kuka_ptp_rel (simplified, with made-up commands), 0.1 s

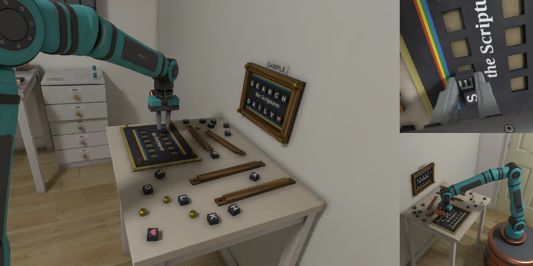R joints -56 13 98 0 68 -46, 465 587 825, 1 0 -100, -98 -20 0, 22. Camera 390 -291 1246, 22 87 -45, 97 -20 9

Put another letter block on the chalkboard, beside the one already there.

PTP_REL {A1 0.01, A2 0.16, A3 0.42, A4 0.00, A5 -0.58, A6 -0.01}
GRIP(0.0)
